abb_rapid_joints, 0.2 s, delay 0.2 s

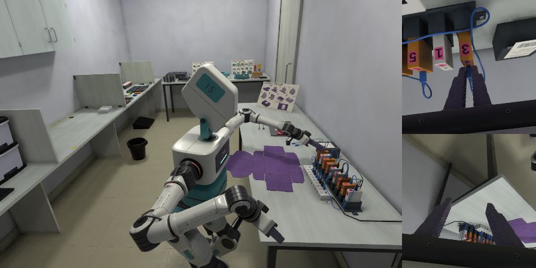R joints 106 86 -80 109 -63 83 152, 426 -331 213, 33 48 -82, -82 57 0, 70. L joints 110 80 -117 98 -136 41 -119, 616 543 131, 81 27 -52, -31 95 0, 11. Torso joints 243. Base. Camera 479 -967 860, -38 83 -40, 92 40 -6
T_ROB_R: MoveAbsJ [105.7,86.4,-80.3,109.2,-63.0,82.7,152.1], vmax, fine, tool0;
T_ROB_R: g_MoveTo 69.8;
T_ROB_L: MoveAbsJ [110.0,80.3,-116.7,98.4,-136.5,41.1,-118.7], vmax, fine, tool0;
T_ROB_L: g_MoveTo 11.3;
Set_torso [242.7];
Set_base [0.0,0.0,0.0];

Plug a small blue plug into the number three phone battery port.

T_ROB_R: MoveAbsJ [105.8,86.2,-80.3,109.1,-63.0,82.8,152.2], vmax, fine, tool0;
T_ROB_L: MoveAbsJ [110.2,79.8,-116.5,97.6,-133.3,42.2,-121.2], vmax, fine, tool0;
T_ROB_L: g_MoveTo 0.0;
Set_torso [241.9];
Set_base [0.1,0.0,0.0];
